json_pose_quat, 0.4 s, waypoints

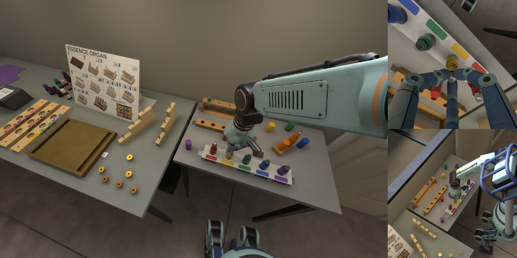R 336 123 107, 1 0 -100, -6 100 0, 7, tips 0 -13 145, 10 5 145, -10 5 145. Base. Camera 48 222 592, 58 10 -81, 16 -99 0
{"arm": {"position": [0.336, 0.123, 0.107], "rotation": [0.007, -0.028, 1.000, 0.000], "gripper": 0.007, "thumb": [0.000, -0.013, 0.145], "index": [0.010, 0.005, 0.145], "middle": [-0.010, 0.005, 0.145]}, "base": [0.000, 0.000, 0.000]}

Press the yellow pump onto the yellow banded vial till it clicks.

{"arm": {"position": [0.335, 0.122, 0.112], "rotation": [0.006, -0.028, 1.000, 0.000], "gripper": 0.000, "thumb": [0.000, -0.002, 0.140], "index": [-0.004, -0.003, 0.137], "middle": [0.004, -0.003, 0.137]}}
